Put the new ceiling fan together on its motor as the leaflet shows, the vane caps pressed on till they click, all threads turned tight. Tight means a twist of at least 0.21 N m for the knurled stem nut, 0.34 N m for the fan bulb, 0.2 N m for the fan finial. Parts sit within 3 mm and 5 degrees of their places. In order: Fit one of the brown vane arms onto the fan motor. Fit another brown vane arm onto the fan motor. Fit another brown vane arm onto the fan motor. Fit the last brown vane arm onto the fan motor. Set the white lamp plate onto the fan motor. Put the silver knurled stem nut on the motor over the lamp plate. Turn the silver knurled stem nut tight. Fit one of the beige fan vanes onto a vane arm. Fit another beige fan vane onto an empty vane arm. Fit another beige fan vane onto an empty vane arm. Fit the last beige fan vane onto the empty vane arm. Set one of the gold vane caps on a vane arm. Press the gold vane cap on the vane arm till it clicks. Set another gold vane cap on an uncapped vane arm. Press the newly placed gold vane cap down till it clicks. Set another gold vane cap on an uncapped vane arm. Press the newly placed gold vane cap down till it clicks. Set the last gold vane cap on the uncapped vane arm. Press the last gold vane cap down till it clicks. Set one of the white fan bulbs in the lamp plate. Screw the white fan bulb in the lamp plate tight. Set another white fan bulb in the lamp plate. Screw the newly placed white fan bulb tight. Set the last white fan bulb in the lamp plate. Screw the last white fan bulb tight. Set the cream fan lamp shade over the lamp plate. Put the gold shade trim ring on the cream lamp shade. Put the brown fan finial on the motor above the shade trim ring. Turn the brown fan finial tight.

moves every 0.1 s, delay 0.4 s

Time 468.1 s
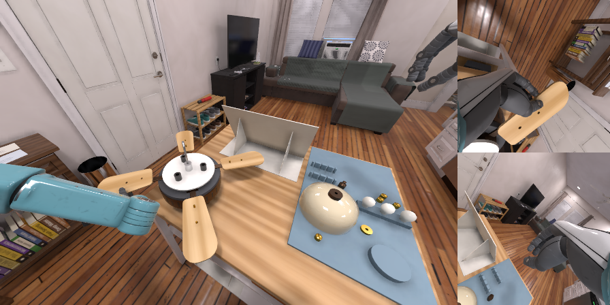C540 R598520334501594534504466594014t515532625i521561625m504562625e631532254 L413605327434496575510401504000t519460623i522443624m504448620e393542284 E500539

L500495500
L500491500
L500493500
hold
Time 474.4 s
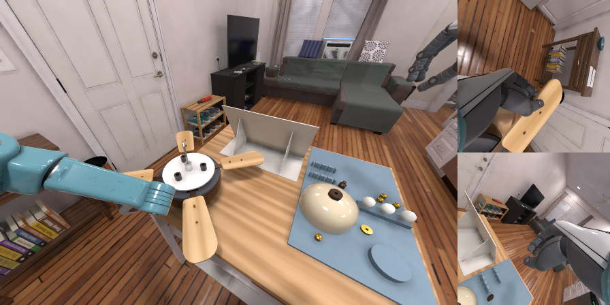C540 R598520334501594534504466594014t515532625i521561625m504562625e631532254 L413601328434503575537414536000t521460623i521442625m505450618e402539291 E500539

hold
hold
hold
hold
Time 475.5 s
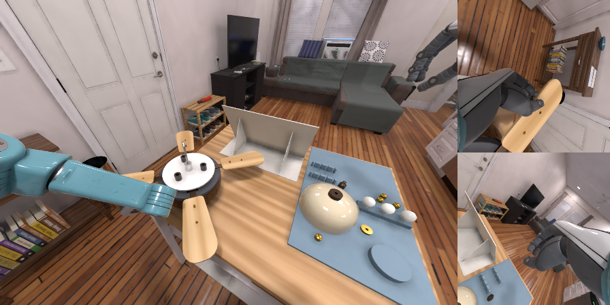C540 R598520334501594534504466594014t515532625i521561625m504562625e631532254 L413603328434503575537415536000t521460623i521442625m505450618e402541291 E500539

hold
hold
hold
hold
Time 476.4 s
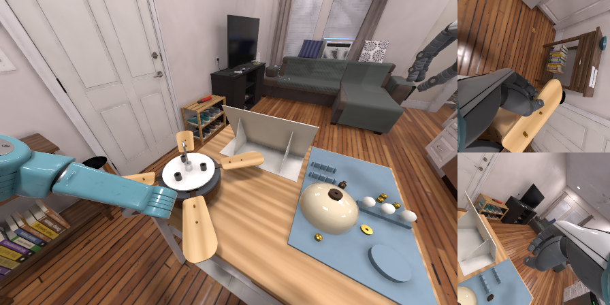C540 R598520334501594534504466594014t515532625i521561625m504562625e631532254 L413605328434503575537414536000t521460623i521442625m505450618e402542291 E500539

R558507498495504501500 Lt499502500i500497500m500497501
R559516499495504500500 L501500499t499502500i500497500m500497501
R551531499495504500500 L506500492t497510500i500492500m500489503
R540546499495504501500 L513498485500500499500t496510501m499488504
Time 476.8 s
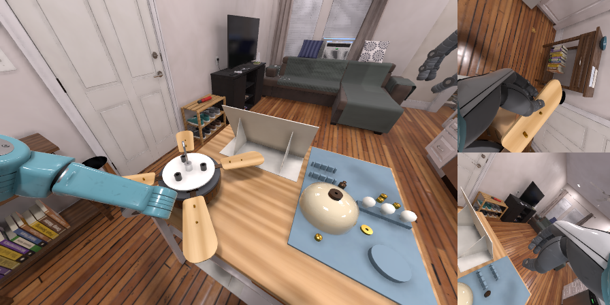C540 R609520334501595531506469595027t515526625i521567625m504568625e633533250 L413605328434503575537414536001t522462623i521441625m506450618e402542291 E500539

R530555499495505501500 L516490484502497497500t496509501i500495500m499489505
R524559500495504500500 L515479487505494494500t497505501m499493504e504488502
R522561500495504500500 L510464495509491490500e501470499
R522561500495504501500 L506452503512488486500t498501500m500497501e494457493
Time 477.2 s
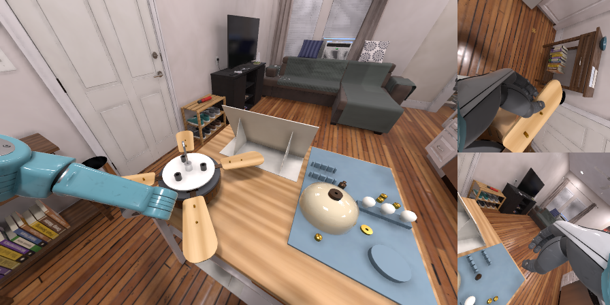C540 R632529333502597524512476596028t515525625i521568625m504569625e635536243 L415605326434503575537414536013t520467623i521436625m506443620e404543292 E500539

R521561500495504501500 L503447507513485484500e492454488
R521561500495504501500e500503496 L502447508513484483500e492454484
R522561500495504501500e500505500 L502448509514484483500e492460482
R522561499496504501500 L502449510515483482500e492463480
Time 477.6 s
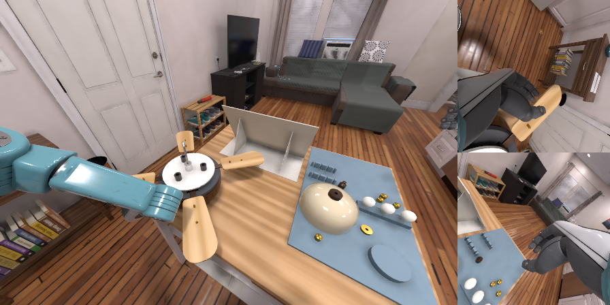C540 R643555333502599516518484597028t515525625i521568625m504569625e636539235 L420594322427504568524408531026t516474624i521432625m505434625e403532291 E500539

R521562500495504500500 L502451510515482481500e493471481
R521560500495504500500 L502452510516482481500e492478482
R520558500496503500500 L501454511516481481500
R518553500496503501500 L500454511516480480500
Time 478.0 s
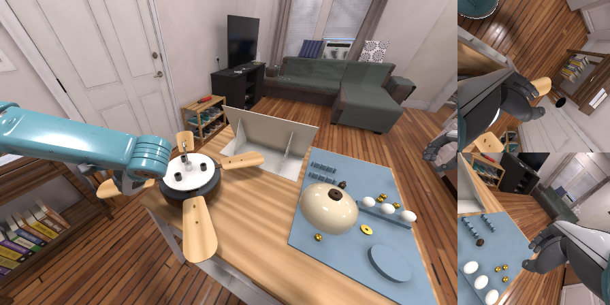C540 R652581333501600508524492597028t515525625i521568625m504569625e636541234 L421572324415512551494401513026t515474624i521432625m505432625e400514284 E500539

R511541500 L499456511516480479500
R504528500 L498458511517480479500
R501513500 L497461511517479479500
R500504500 L496463511517479478500e495491488
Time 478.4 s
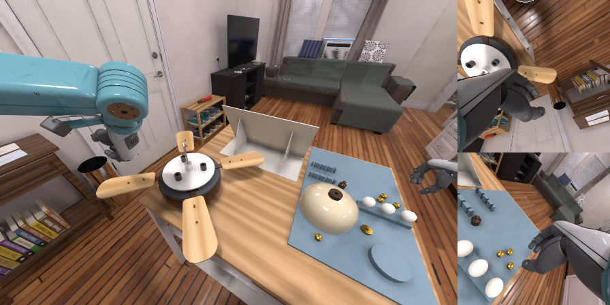C540 R661607332500600501529499596028t515525625i521568625m504569625e635546241 L421552328409528531466407484026t515474624i521432625m505432625e397507276 E500539

L494466511517479477500
L492467510518478476500
L489471508518478475500
L487474507518478474500
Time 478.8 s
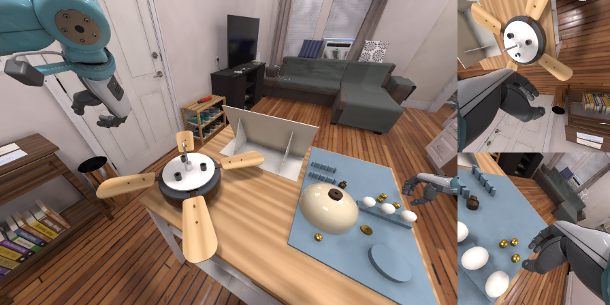C540 R663617332500600500530500595028t515525625i521568625m504569625e635548244 L421537331414548515451426454026t515474624i521432625m505432625e395504273 E500539

L485478504519478473500
L483483501519478472500
L479488498519479472500
L477494495519480472500
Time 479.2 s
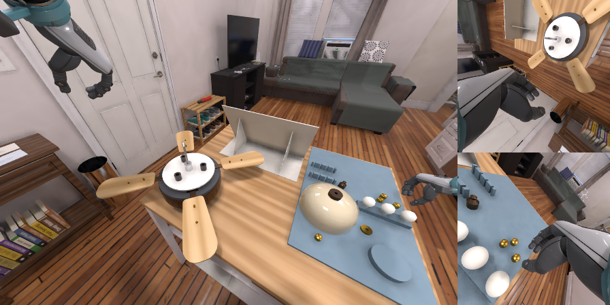C540 R663617332500600500530500595028t515525625i521568625m504569625e635548244 L418523335436577506452466419026t515474624i521432625m505432625e389504266 E500539

L476501492518482472500
L477506489516484474500
L482507490512488481500
L489506494508492487500
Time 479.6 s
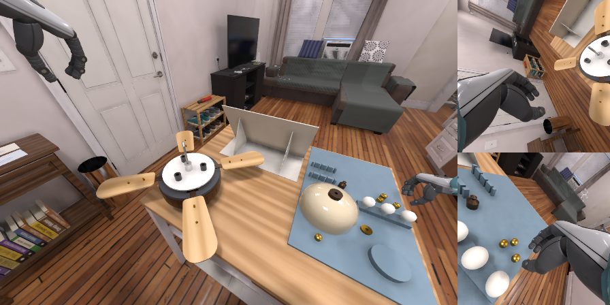C540 R663617332500600500530500595028t515525625i521568625m504569625e635548243 L411517336469594515475507403026t515474624i521432625m505432625e378512257 E500539

L495504498504496494500
L498501499
L500500500500500500500
hold
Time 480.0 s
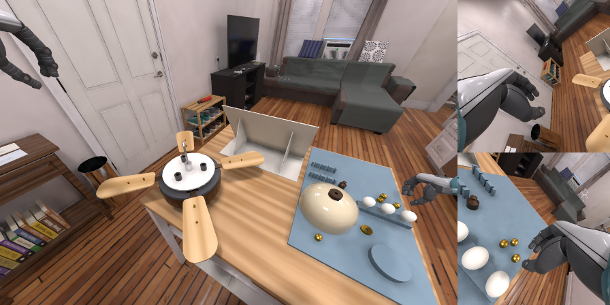C540 R663617332500600500530500595028t515525625i521568625m504569625e635548244 L404519333496595532502532405026t515474624i521432625m505432625e370523245 E500539

L500500500
hold
hold
R497506501
R494513503
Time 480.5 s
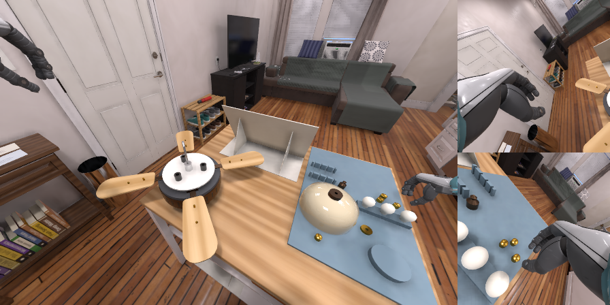C540 R663617332500600500530500595028t515525625i521568625m504569625e635548243 L403519332498594534505534406026t515474624i521432625m505432625e369524245 E500539

R494521503
R495525502
R497523501e497504508
R499517500500500499500
R500508500
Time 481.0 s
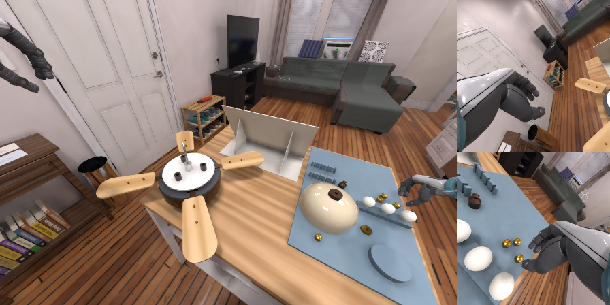C540 R661620333500600500530500595028t515525625i521568625m504569625e634549244 L403519332498594534505534406026t515474624i521432625m505432625e369524245 E500539

hold
hold
hold
hold
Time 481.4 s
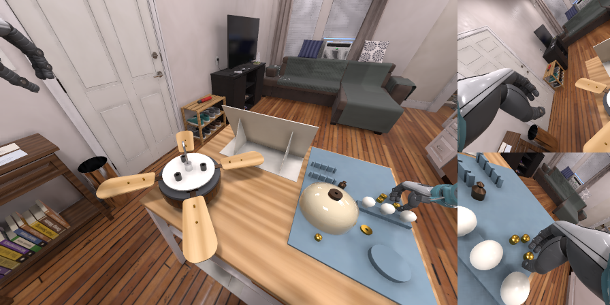C540 R660629333501600500530500595028t515525625i521568625m504569625e633552248 L403519332498594534505534406026t515474624i521432625m505432625e369524245 E500539

Rt500507500i500495500m500495500
hold
Rt500507500
Rt500506500i500495500m500495500
Rt500505500i500495500m500495500
Rt500500499i501500500
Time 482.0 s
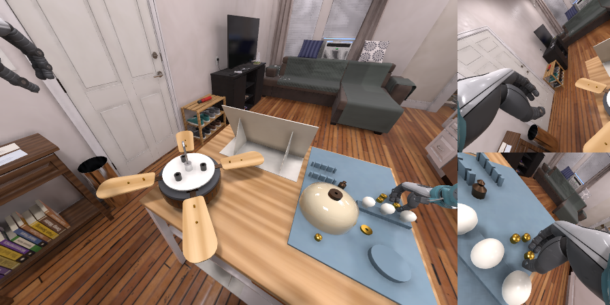C540 R660629333501600500530500595021t515530625i521565625m504565625e633552248 L403519332498594534505534406026t515474624i521432625m505432625e369524245 E500539

Rt500504498i500498499m500500499
Rt501509497i500496498m500500499
Rt501512497i499494498m500499499
Rt501509498i500495499
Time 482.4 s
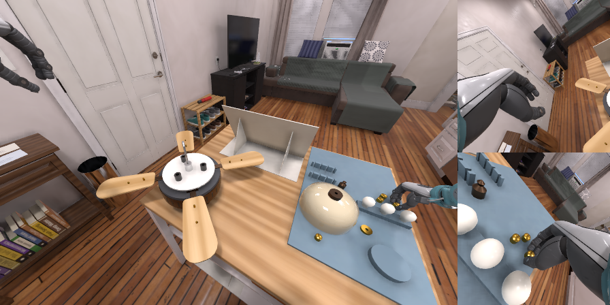C540 R660629333501600500530500595015t515532625i521562626m504561626e633552248 L403519332498594534505534406026t515474624i521432625m505432625e369524245 E500539

R500498501
R499490501t500507498m500497499
R496479503500499500500i499494498
R485471510500496500500
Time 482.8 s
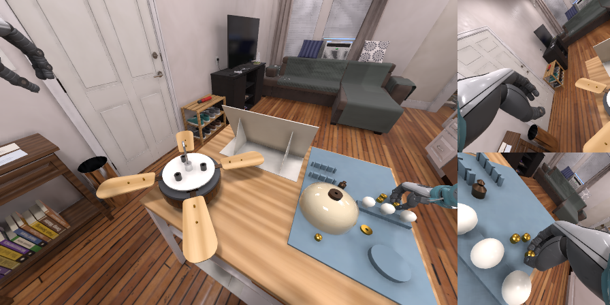C540 R660629333501600500530500595013t515534624i521562625m504562625e633552248 L403519332498594534505534406026t515474624i521432625m505432625e369524245 E500539

R471467520500492500500
R461465527500489500500
R455464530500488501500
R453463532500487501500
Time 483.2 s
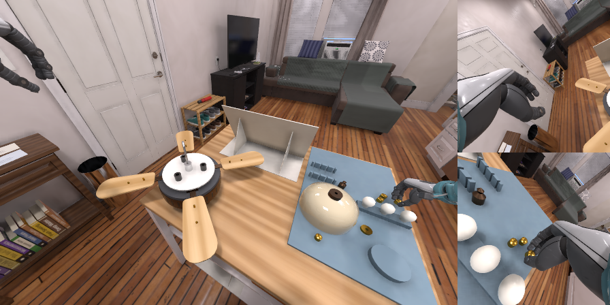C540 R658622335501600500527500596013t515534624i521562625m504562625e634549246 L403519332498594534505534406026t515474624i521432625m505432625e369524245 E500539

R454463532500487500500
R453463531500487500500
R452464529500487500500
R448469521500486500500e489492523
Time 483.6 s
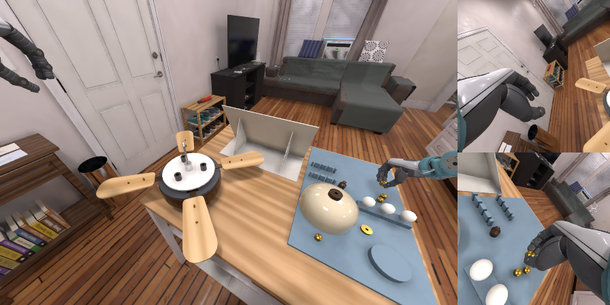C540 R640606347500600500511500599013t515534624i521562625m504562625e632548252 L403519332498594534505534406026t515474624i521432625m505432625e369524245 E500539

R442476511500486500500e492492516
R438485498500486501500e496495508
R437494487500486501500
R437498481501487501500t500508498
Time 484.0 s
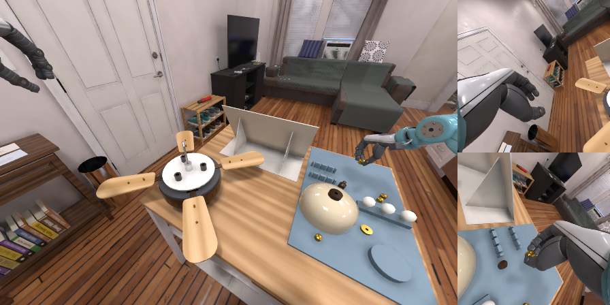C540 R619592359501600500491500600013t515534624i521562625m504562625e627546263 L403519332498594534505534406026t515474624i521432625m505432625e369524244 E500539

R437500478500487500500t500509497i500494498m500496498
R437500478500487500500t501510497i500493498
R437500478499487501500e494499510
R437500478499487501500e491499515
